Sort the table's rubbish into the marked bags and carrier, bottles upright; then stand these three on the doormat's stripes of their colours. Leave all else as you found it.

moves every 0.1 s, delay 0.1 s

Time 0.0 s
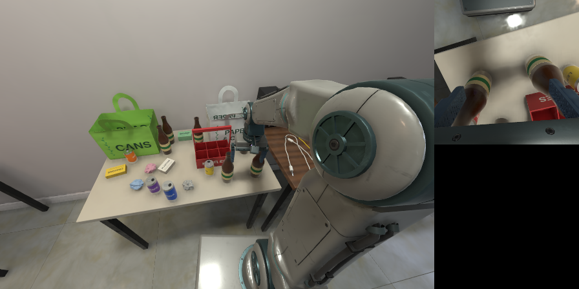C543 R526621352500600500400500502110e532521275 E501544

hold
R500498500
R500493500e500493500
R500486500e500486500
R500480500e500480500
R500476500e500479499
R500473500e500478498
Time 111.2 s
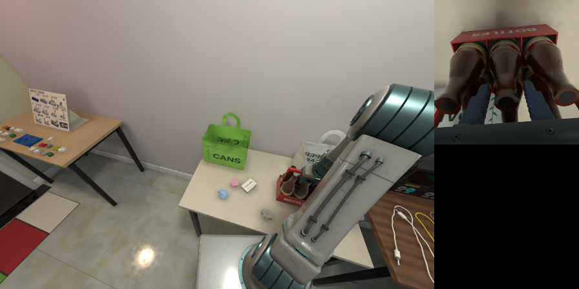C543 R605659349506598520405500530044e564532298 E501544

R487461498499503500500
R475460500498506501500
R460472505497508501500
R451488509496510502500
R447507512495512502500
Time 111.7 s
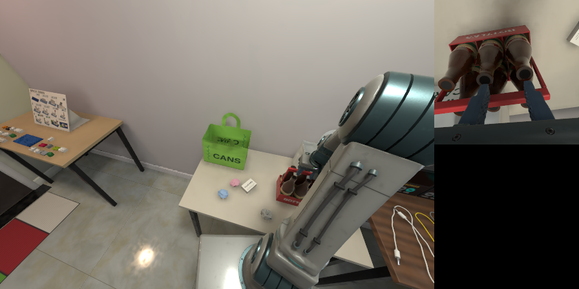C543 R591643350507598516409500540044e549525290 E501544

R449519514495512502540
R453529514496512502540
R458535514497511502540
R461539515497511503512
R462541515497511503500
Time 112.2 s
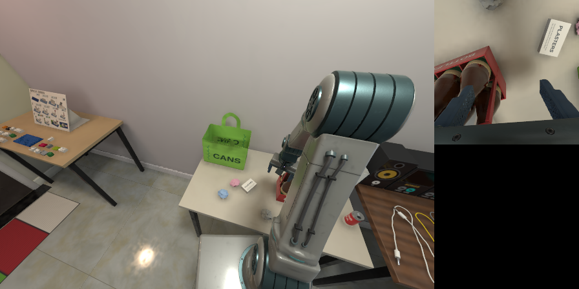C543 R568658358506600508419500558088e543530304 E501544

R463542515497512503500
R465542514497511503500
R466543514497511503500
R467542514498511503500
R471536511498509502500
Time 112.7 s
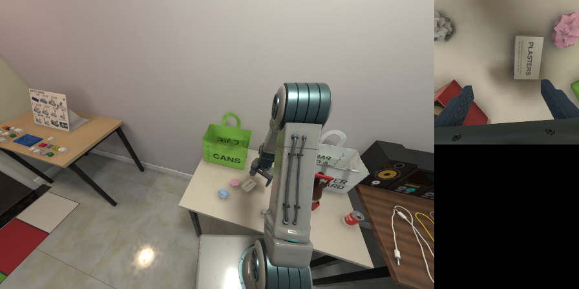C543 R550680365502600501432500573088e537543326 E501544

R479526509499507502500
R489514505
R496505502
hold
hold
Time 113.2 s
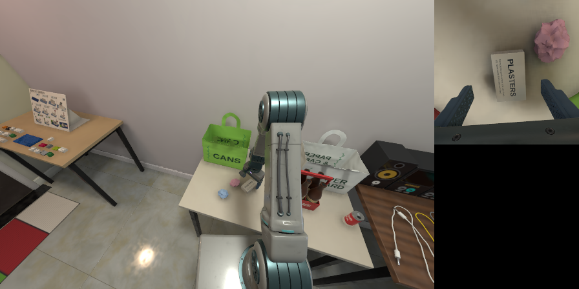C543 R544687368500600500437500577088e535549332 E501544

hold
hold
R501510501
R501520503
R501528503499500500500
R500527502
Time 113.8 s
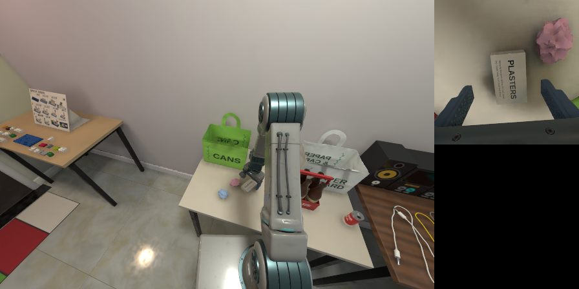C543 R544692368500600500437500577088e536554337 E501544

R500524500
R500518500501500500462
R500511500
R500505500
hold
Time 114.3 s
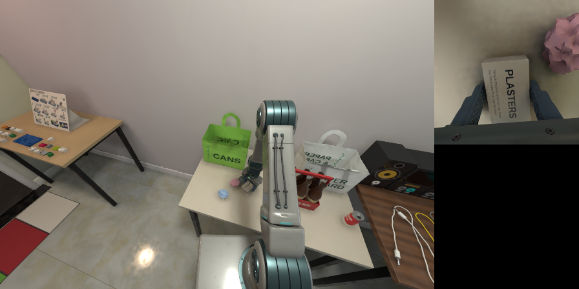C543 R544702369500600500437500577050e537560342 E501544

hold
hold
R500500500499500500496
hold
hold
hold
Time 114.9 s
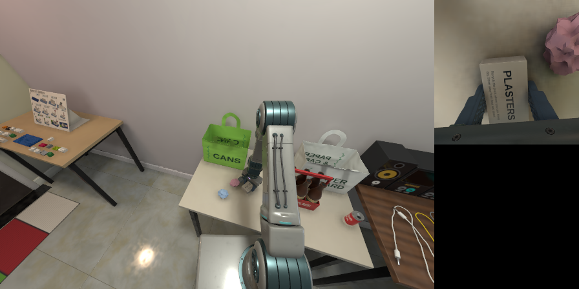C543 R544702369500600500437500577049e537560342 E501544

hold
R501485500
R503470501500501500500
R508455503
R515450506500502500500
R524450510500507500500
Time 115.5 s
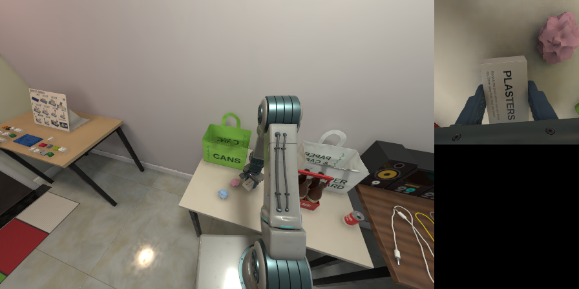C543 R546689369500600500437500578049e536549332 E501544

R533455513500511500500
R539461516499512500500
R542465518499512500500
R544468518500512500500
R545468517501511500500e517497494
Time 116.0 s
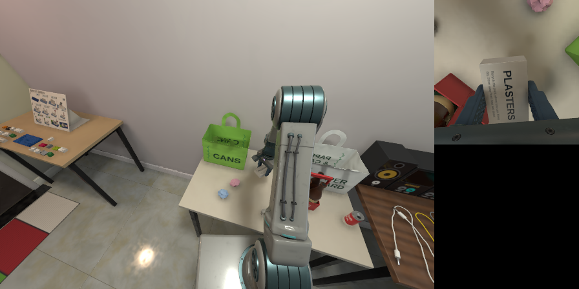C543 R564668377500600499453501588050e542542324 E501544

R547469516500511500500e518500496
R548470516500511499500e517503500
R548472516500511499500
R548473515500511500500
R550475513500511500500
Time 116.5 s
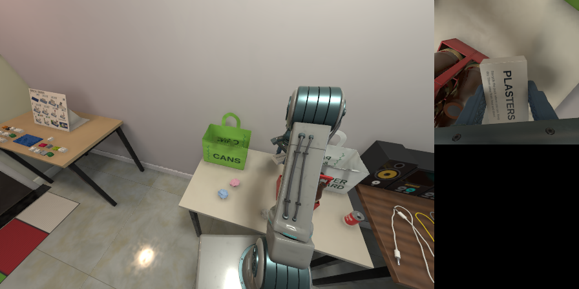C543 R588652385500600500471500596049e550544324 E501544

R552477512500511500500
R554482510500511500500
R556488506500512500500
R557497502501512500500
R557504498501512499500
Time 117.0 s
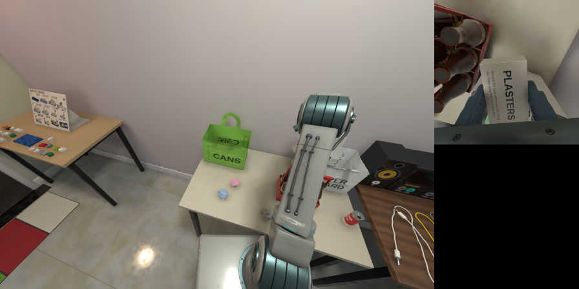C543 R615643389499600499491501600049e563553329 E501544

R555513493500512499500
R553520490500512500500
R551525489500512500500
R549528488501513499500
R545534489500513499500
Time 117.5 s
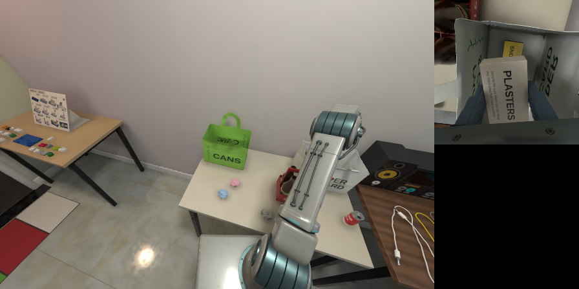C543 R643651385499600499513501599049e580568332 E501544

R540540490500512499500
R532547492500508500500
R525550494501504500500
R516553496501502500500
R510552498500502499500
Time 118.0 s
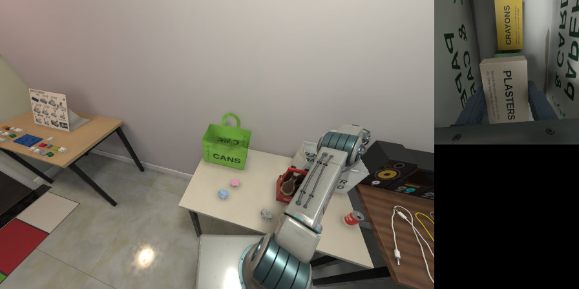C543 R660673381499600500527500596049e593588333 E501544

R504543499
R502530499
R500515499
hold
hold
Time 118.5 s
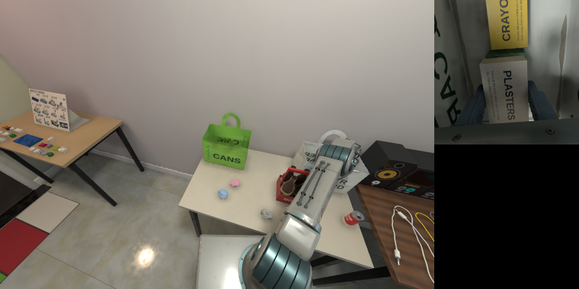C543 R662690380500600499529500596049e595597334 E501544

hold
R500499500500500500518
R500496500
R500483500
R500468500
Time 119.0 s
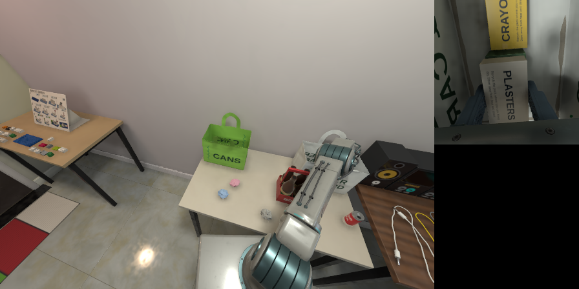C543 R662687380500600499529500596049e595596334 E501544

R500453500
R500445500
R501440500
R501440499
R504442493
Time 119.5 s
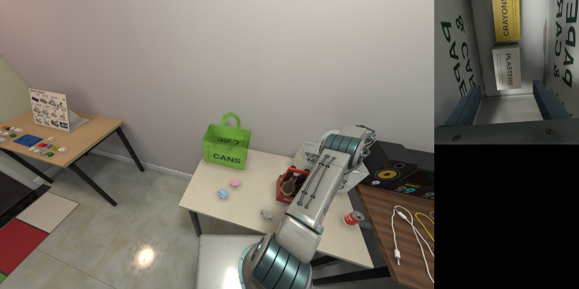C543 R662660380501600500529500596067e592581331 E501544

R509446485
R516453474
R521462464
R522475454
R520488449500501501511
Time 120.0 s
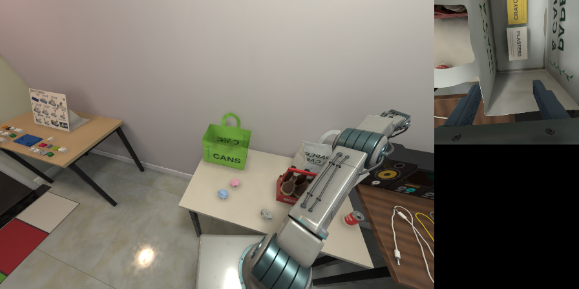C543 R670638366500600500529500596067e594571322 E501544

R515503446
R509516446
R502525448
R496531451
R489536455
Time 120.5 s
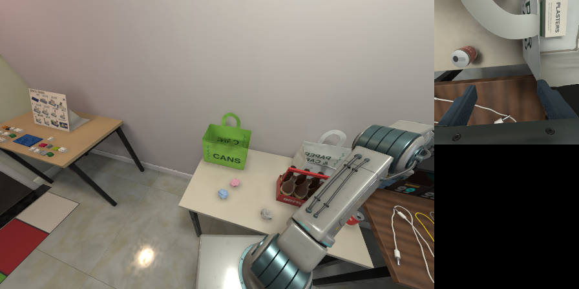C543 R673647339500600500529500596078e595561312 E501544

R484539459
R480540463
R479540466
R481534472
R485526478
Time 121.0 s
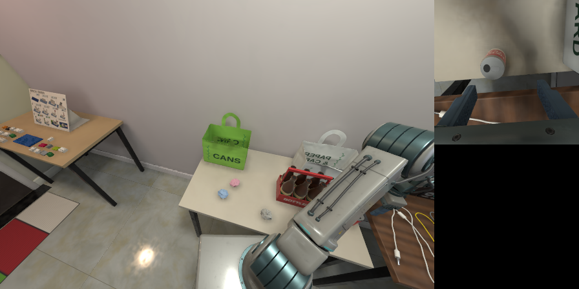C543 R664666321500600500529500596078e594557307 E501544

R491515488
hold
hold
hold
R502513500
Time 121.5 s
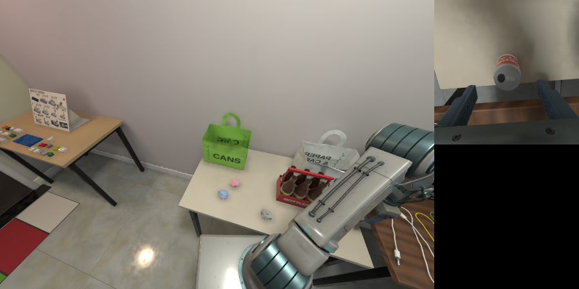C543 R662670318500600500529500596078e595557306 E501544

R503526500
R502535500
R501535500
R500531500
R500525500501500500462
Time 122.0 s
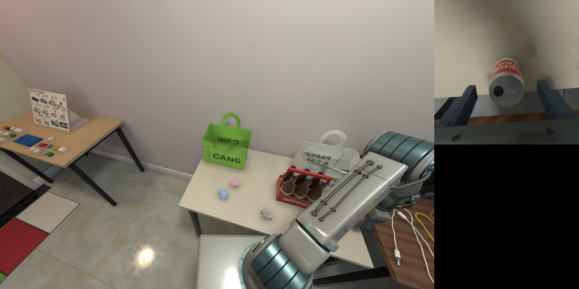C543 R663686318499600500530501596078e601566308 E501544

R500515500
R500507500
hold
hold
hold
hold
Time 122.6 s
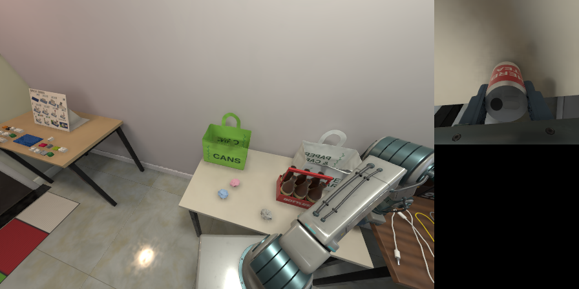C543 R663689318500600500529500596044e603568309 E501544

R500486500
R499469501
R495452502
R490447504
R484445508
R477447511
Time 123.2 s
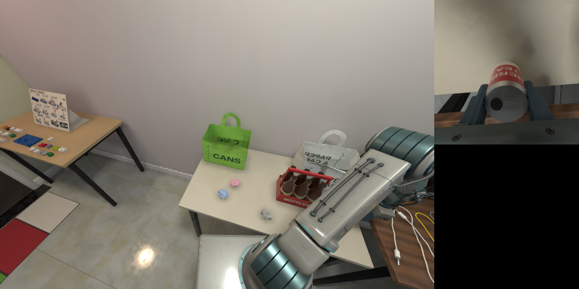C543 R660671319500600501530499596044e592554306 E501544

R470452514
R465457517
R461461518
R458464520
R457466520
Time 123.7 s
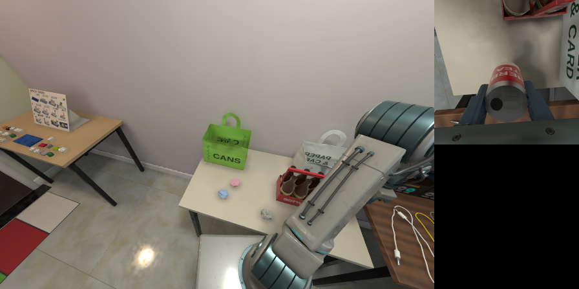C543 R643648327500600501530499596044e572539304 E501544

R457467522
R456469523
R455472525
R455475527
R455478529
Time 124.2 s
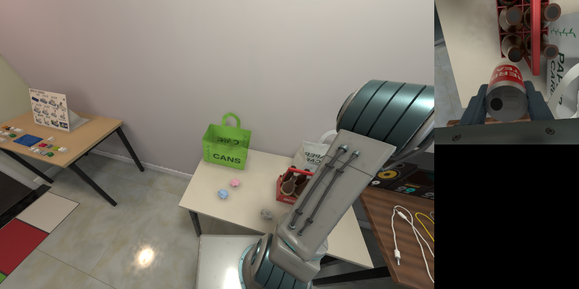C543 R621632339500600501530499596044e555529298 E501544

R454482531
R453486532
R454490534
R454493536
R455497537
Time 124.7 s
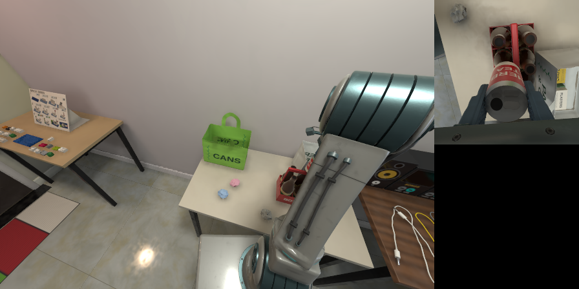C543 R598624355500600500530500596044e545527296 E501544

R455500538500499500500
R456503539
R457505539500500500500
R457506539
R457506539
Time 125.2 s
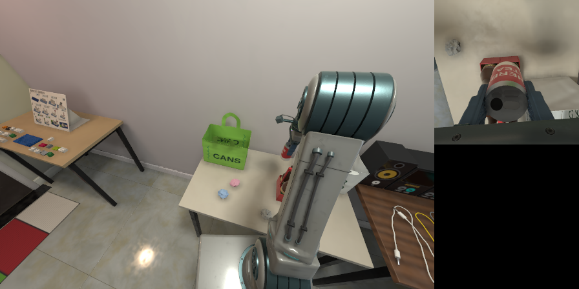C543 R575625375500600500529500596044e539530305 E501544

R456506539
R456507538
R456509538
R457510538
R457511538
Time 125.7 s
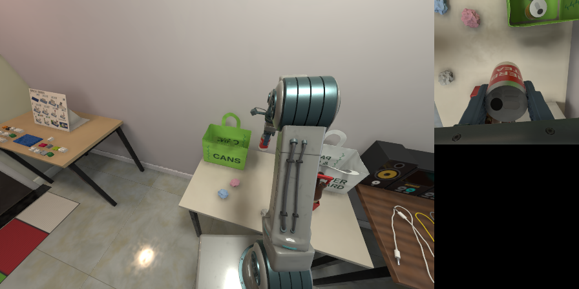C543 R553629394500600500529500596044e532537318 E501544

R457511537
R456513536
R456514536
R458518535
R460523534
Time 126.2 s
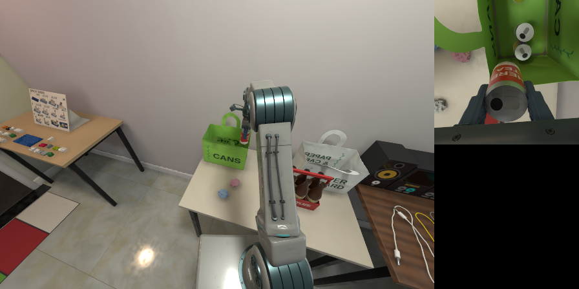C543 R531635413500600500529500596044e523550332 E501544

R463531531
R467539527
R475547520
R482552514
R490555508
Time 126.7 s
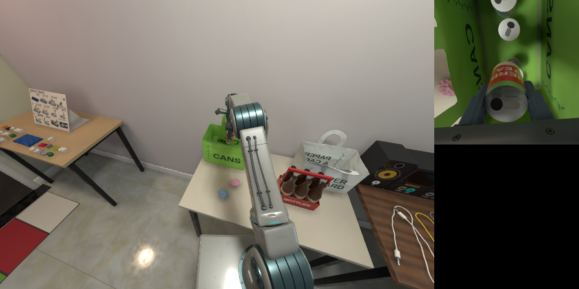C543 R514654427500600499529501596044e516568345 E501544

R495557504
R499557501500499500500
R500554500
R500543500
R500530500
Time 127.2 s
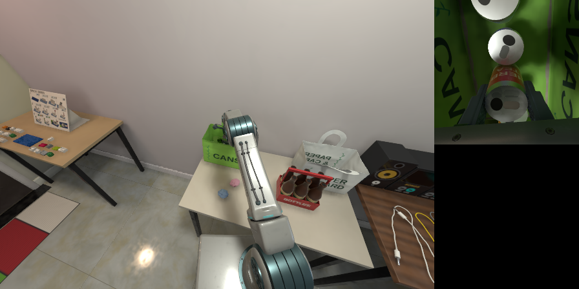C543 R512683428500600499528501596044e514583352 E501544

R500515500
hold
R500500499
hold
R500500500500500500518
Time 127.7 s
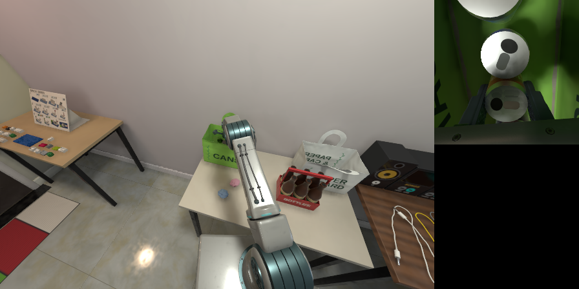C543 R512688429500600500528500596044e514585353 E501544

R500499501
R501495501
R501483500
R501468500
R500454500
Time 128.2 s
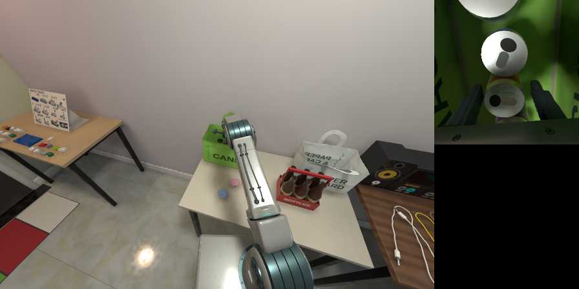C543 R512682429500600500528500596062e514582351 E501544

R500445500
R500441501
R500441500
R499442497499500499500
R498443492
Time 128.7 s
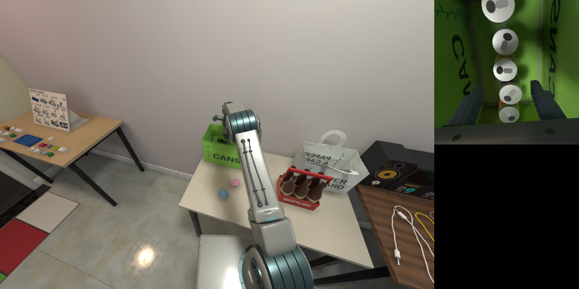C543 R512656429500600500528500596062e515568345 E501544

R496444485
R495447477500500499500
R493452468499500498500
R491458462499501497500
R490464456499501497500
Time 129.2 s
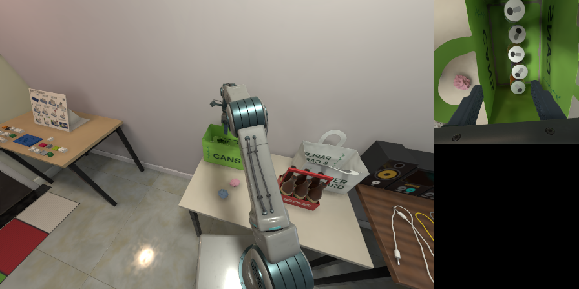C543 R510629418502600499529500596062e513550331 E501544

R490470451499500497500
R490480447499500497500
R490492445498500497500
R491507445498500497500
R492519447498500497528
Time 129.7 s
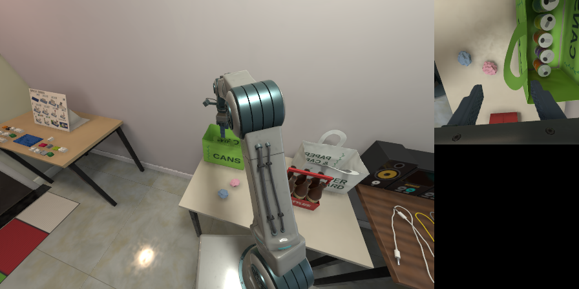C543 R504619392507600498529500596062e513534308 E501544

R494531452499500497500
R496538457499500497500
R497543461499500497500
R498545464499500497500
R499548468499500497500
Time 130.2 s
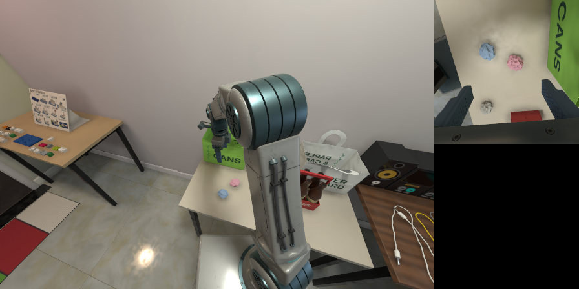C543 R502637369513599496529500596090e511530300 E501544

R500551472499500497500e489508512
R501554477499500497500
R501555481499501498500
R502556487499501498500
R503555492499500498500
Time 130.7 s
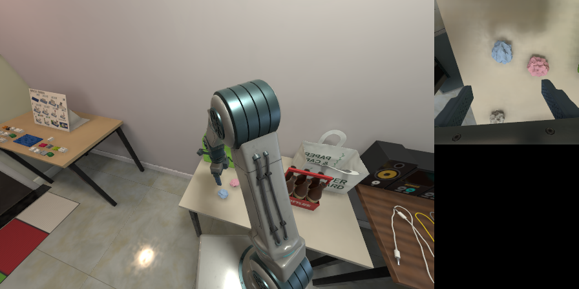C543 R502664357517598495530500595090e502538310 E501544

R503547496
R502536499500500499500
R502520500
hold
hold
